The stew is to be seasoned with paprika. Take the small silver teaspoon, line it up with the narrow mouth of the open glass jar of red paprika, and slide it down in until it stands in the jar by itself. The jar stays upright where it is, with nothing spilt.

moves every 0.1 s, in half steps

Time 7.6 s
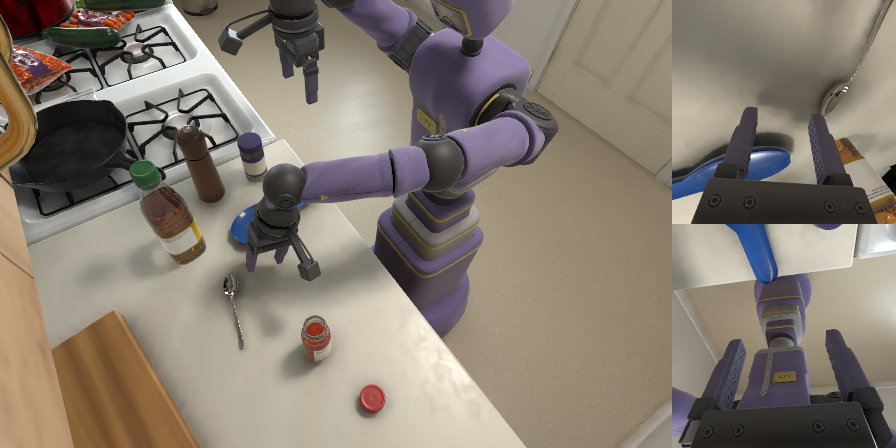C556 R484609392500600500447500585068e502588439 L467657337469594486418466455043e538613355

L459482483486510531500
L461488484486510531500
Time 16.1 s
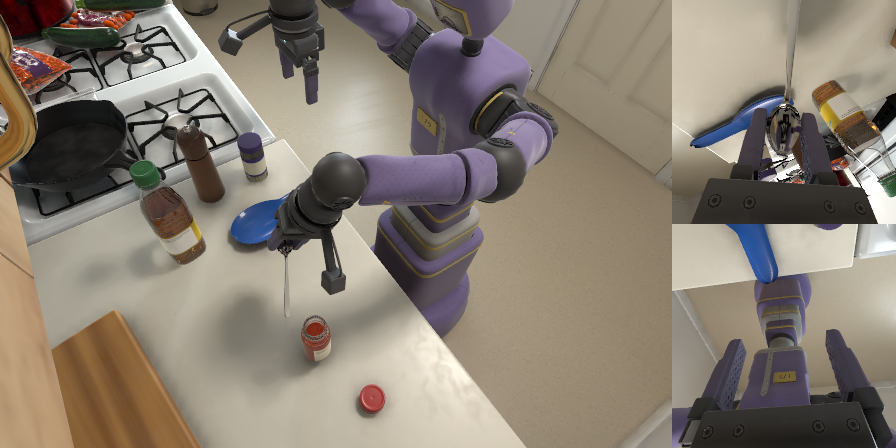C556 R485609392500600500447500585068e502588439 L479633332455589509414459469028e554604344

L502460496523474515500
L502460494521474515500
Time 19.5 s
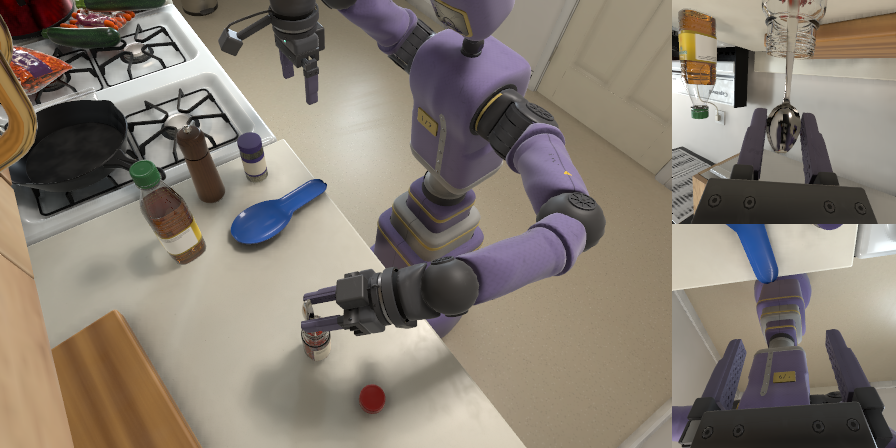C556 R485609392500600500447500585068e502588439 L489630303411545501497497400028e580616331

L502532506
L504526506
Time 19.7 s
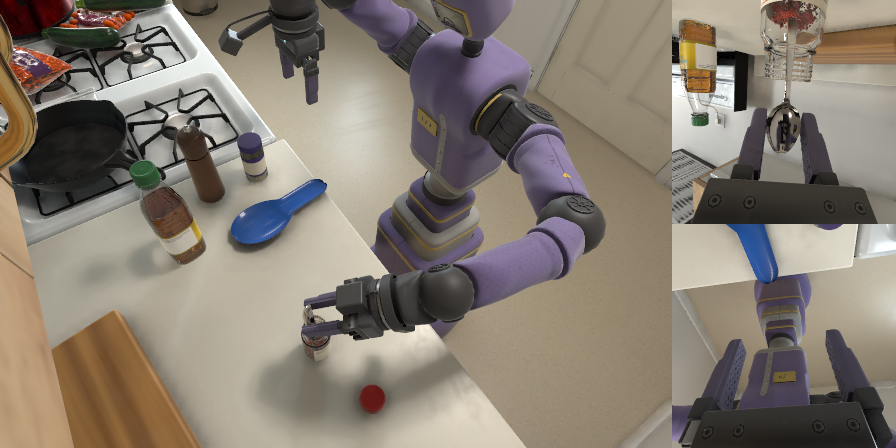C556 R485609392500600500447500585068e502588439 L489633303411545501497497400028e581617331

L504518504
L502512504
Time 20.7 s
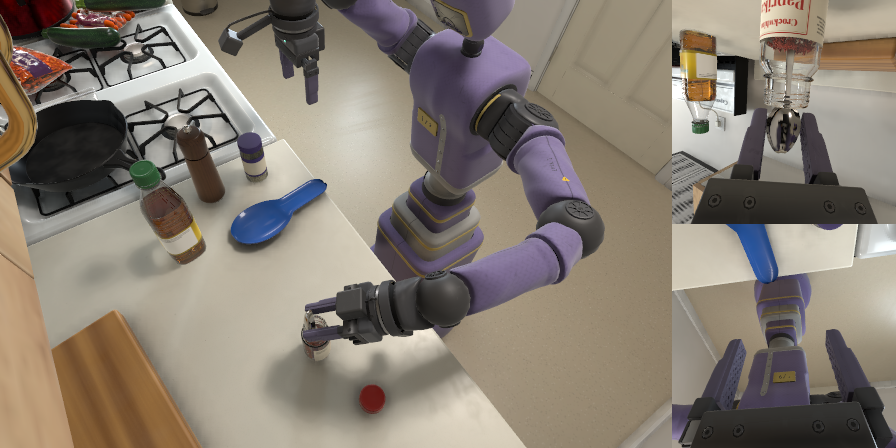C556 R485609392500600500447500585068e502588439 L489637303411545501497497400028e581619330

L502498504500500500520
hold
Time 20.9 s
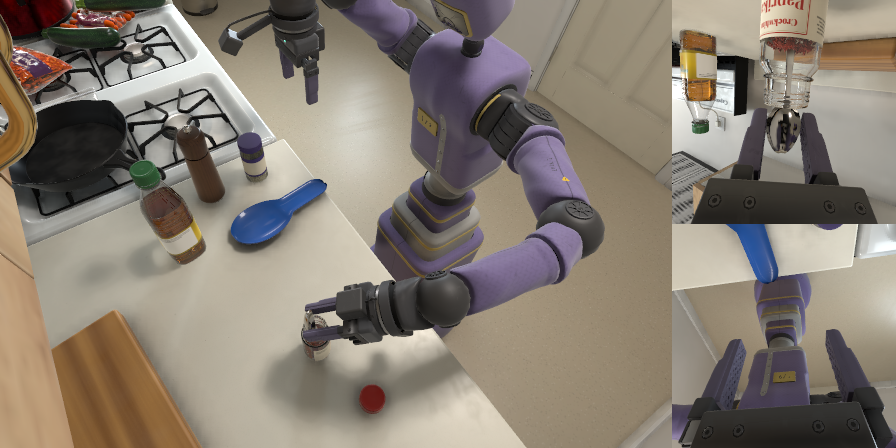C556 R485609392500600500447500585068e502588439 L489637303411545501497497400029e581619330

hold
hold
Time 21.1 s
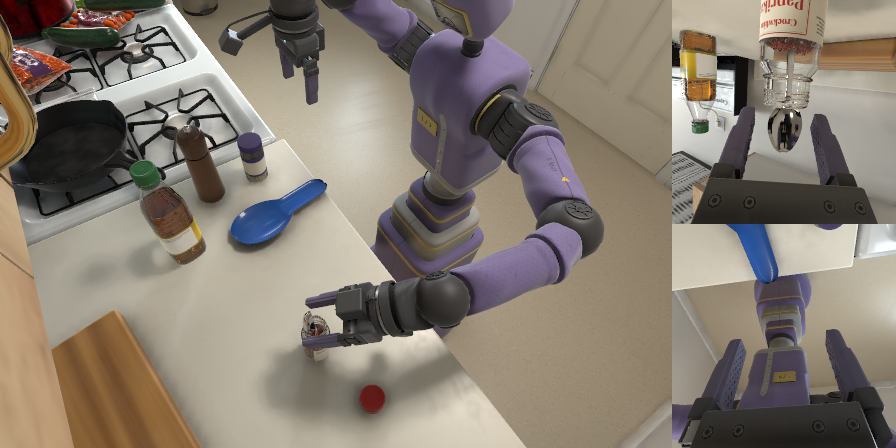C556 R485609392500600500447500585068e502588439 L489637303411545501497497400048e581619330

hold
hold
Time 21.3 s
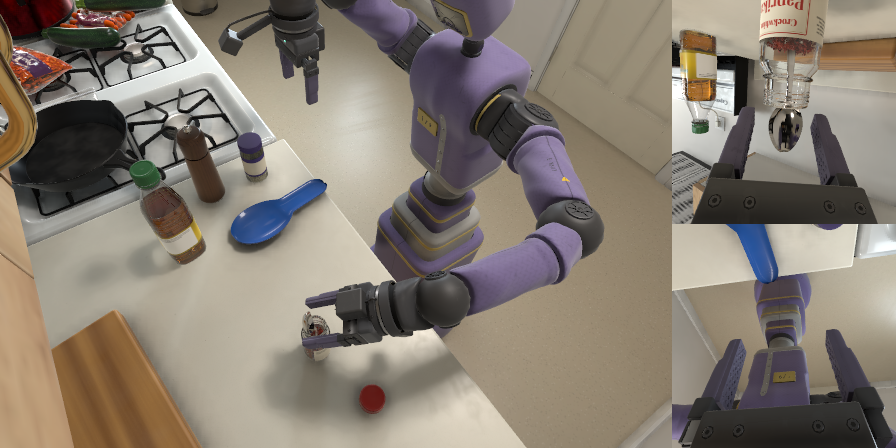C556 R485609392500600500447500585068e502588439 L489637303411545501497497400048e581619330

hold
L508494504
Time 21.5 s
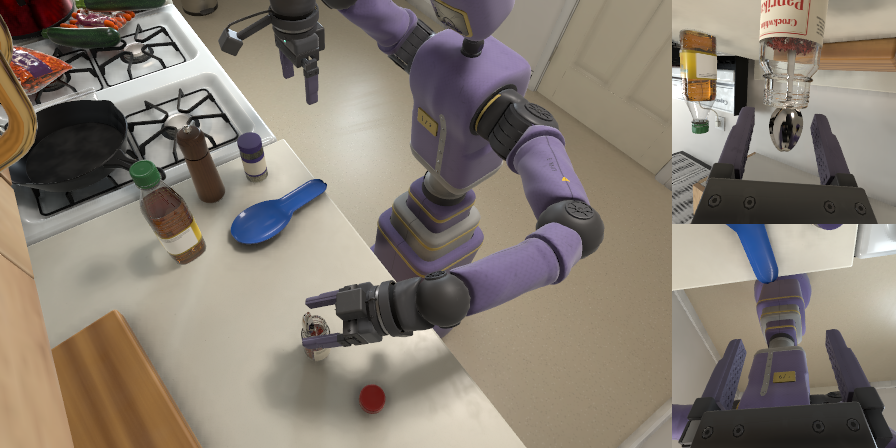C556 R485609392500600500447500585068e502588439 L489637303411545501497497400048e581619330

L516490505
L530476506
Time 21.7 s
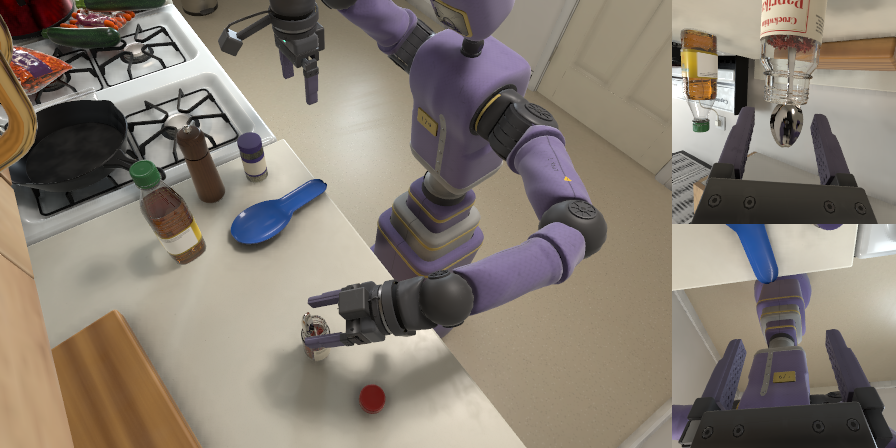C556 R485609392500600500447500585068e502588439 L491636303411545501497497400048e583619330

L544458505
L548444503
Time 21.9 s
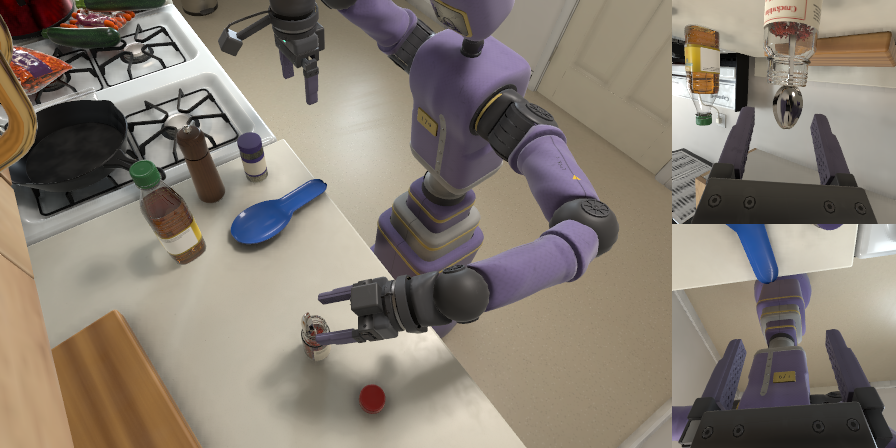C556 R485609392500600500447500585068e502588439 L495632303411545501497497400048e587618330

L542434505
L532430504
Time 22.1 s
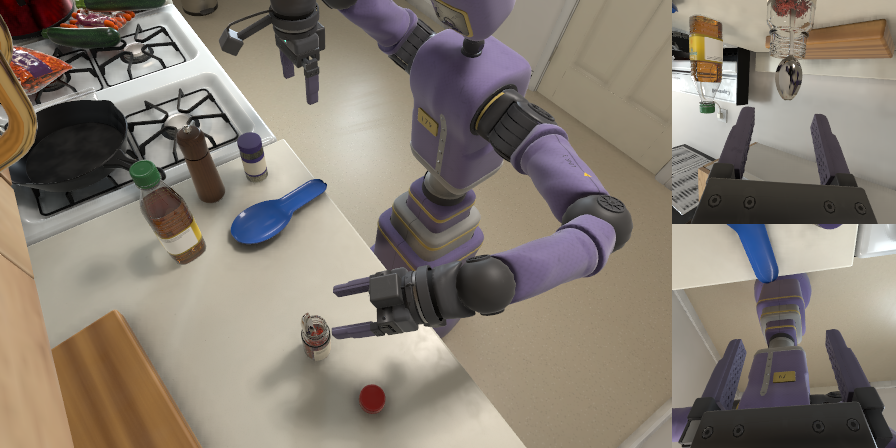C556 R485609392500600500447500585068e502588439 L500625303411545501497497400048e590616331

L524430503
L516442505e490476505
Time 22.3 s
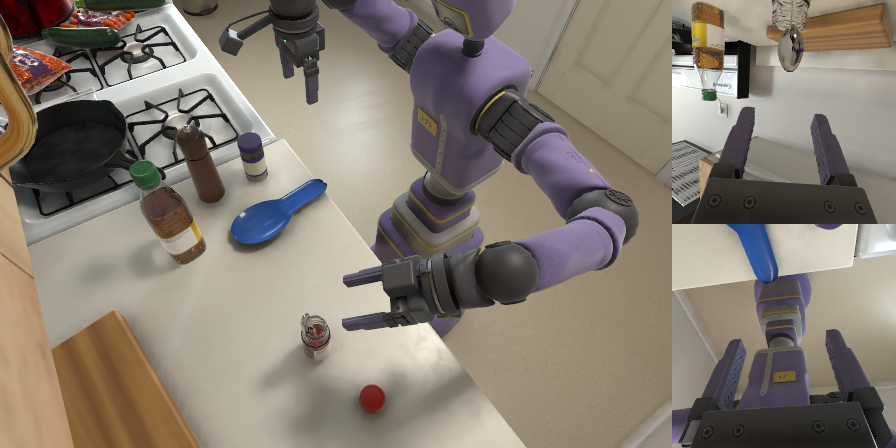C556 R485609392500600500447500585068e502588439 L503618302411545501497497400048e590614332

L510460505e490478505
L506478504
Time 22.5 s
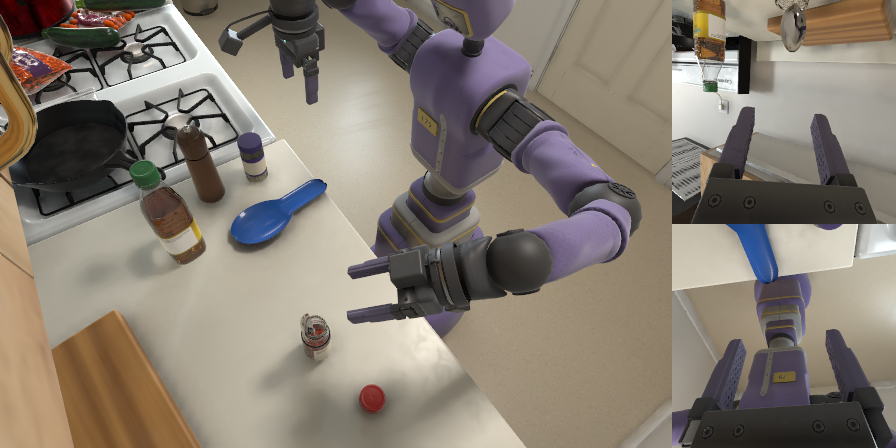C556 R485609392500600500447500585068e502588439 L504613302411545501497497400048e590611332

hold
hold
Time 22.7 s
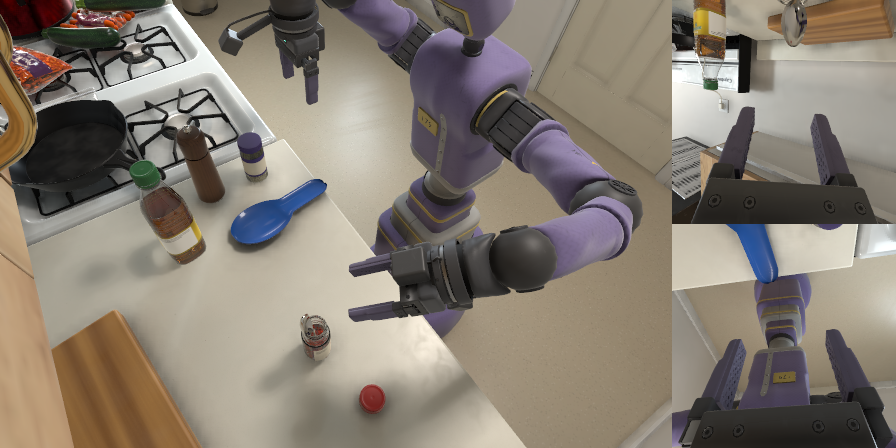C556 R485609392500600500447500585068e502588439 L504612302411545501497497400048e590611332

hold
hold
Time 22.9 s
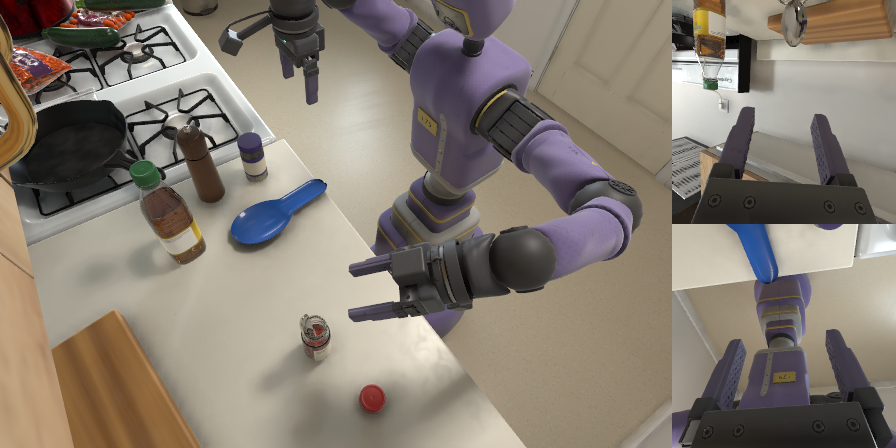C556 R485609392500600500447500585068e502588439 L504612302411545501497497400048e590611332

L502496506
L502496508
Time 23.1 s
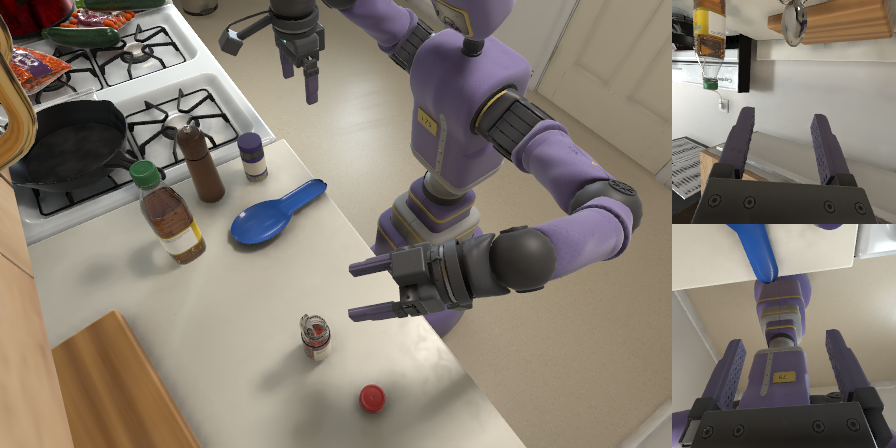C556 R485609392500600500447500585068e502588439 L504612303411545501497497400048e590611332

hold
L502498506
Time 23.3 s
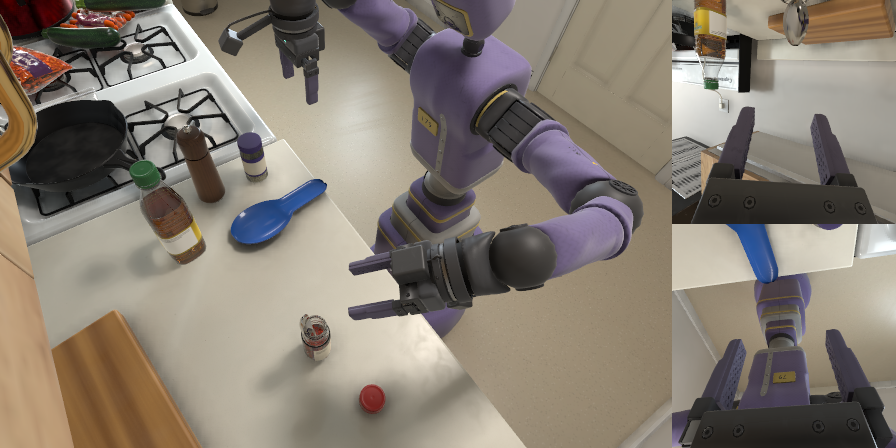C556 R485609392500600500447500585068e502588439 L504612303411545501497497400048e590611332

hold
hold
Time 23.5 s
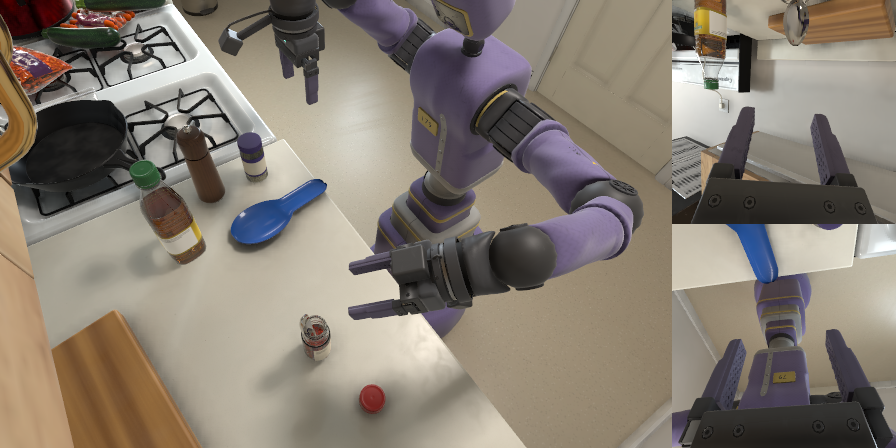C556 R485609392500600500447500585068e502588439 L504612303411545501497497400048e590611332

hold
hold
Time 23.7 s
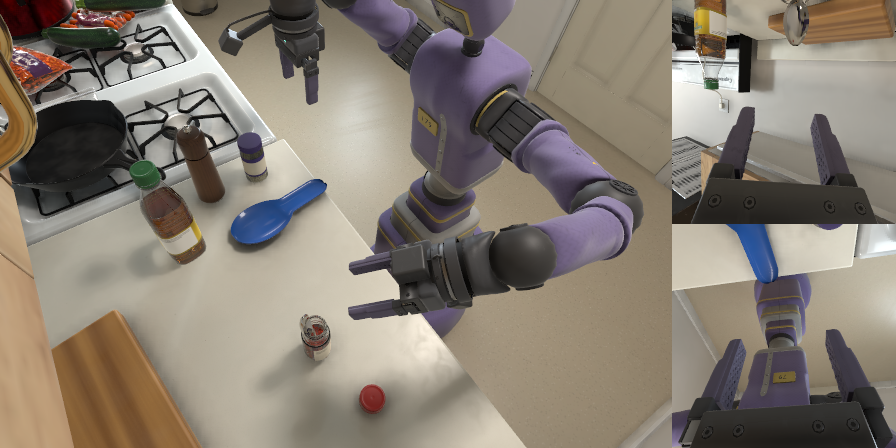C556 R485609392500600500447500585068e502588439 L504612303411545501497497400048e590611332

hold
hold
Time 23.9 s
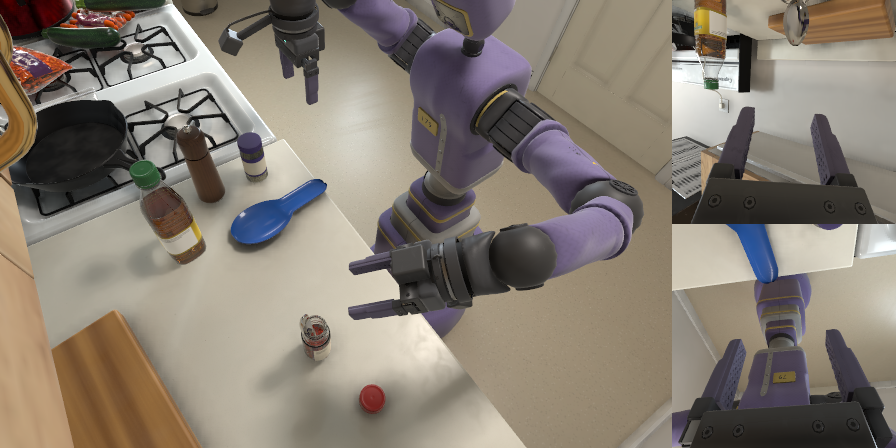C556 R485609392500600500447500585068e502588439 L504612303411545501497497400048e590611332

hold
hold
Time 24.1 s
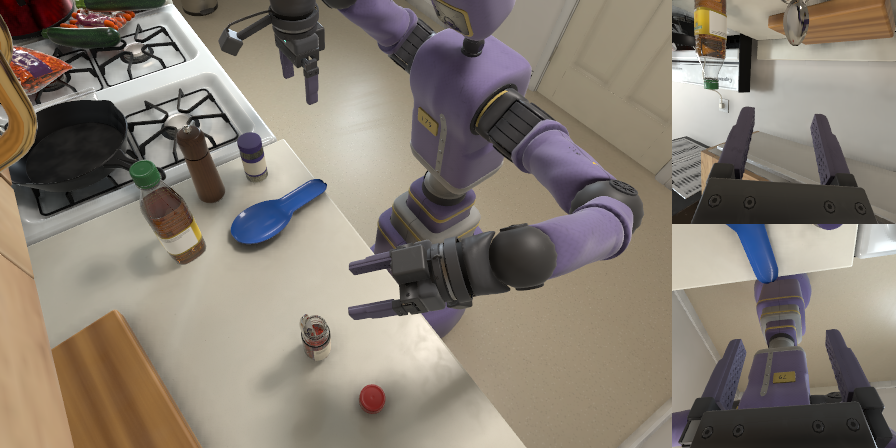C556 R485609392500600500447500585068e502588439 L504612303411545501497497400048e590611332

hold
hold
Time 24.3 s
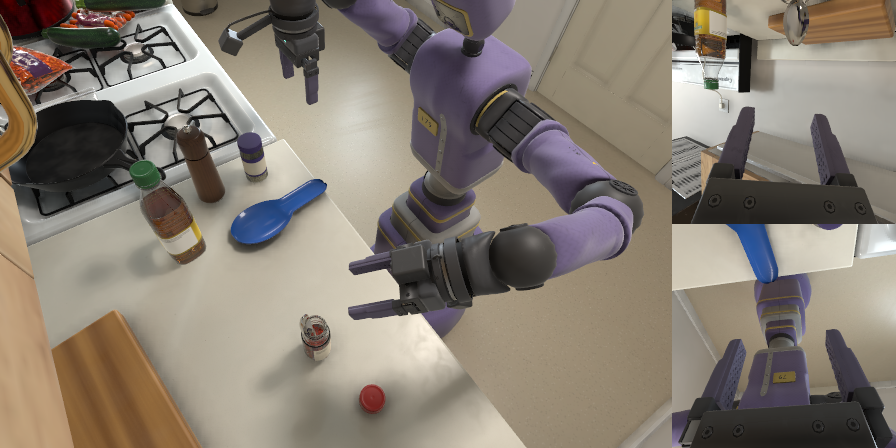C556 R485609392500600500447500585068e502588439 L504612303411545501497497400048e590611332

hold
hold
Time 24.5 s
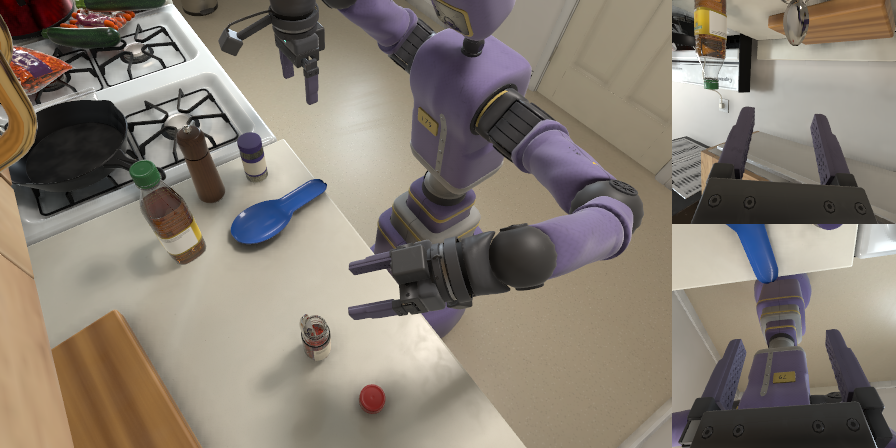C556 R485609392500600500447500585068e502588439 L504612303411545501497497400048e590611332

hold
hold
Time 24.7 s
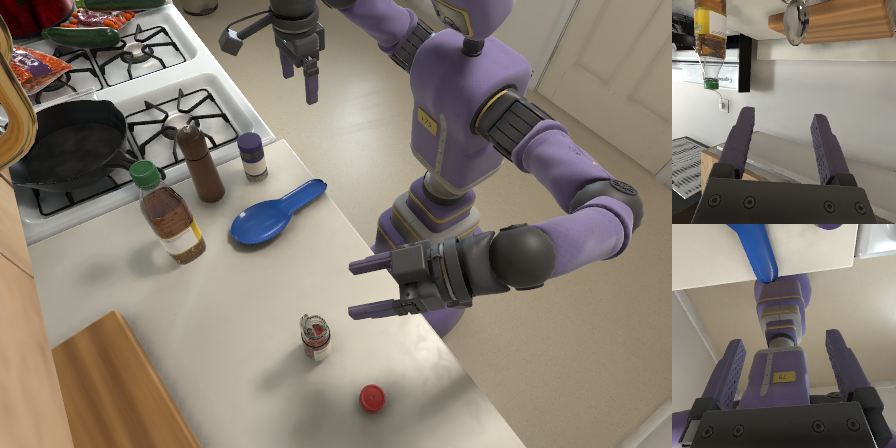C556 R485609392500600500447500585068e502588439 L504612303411545501497497400048e590611332

done
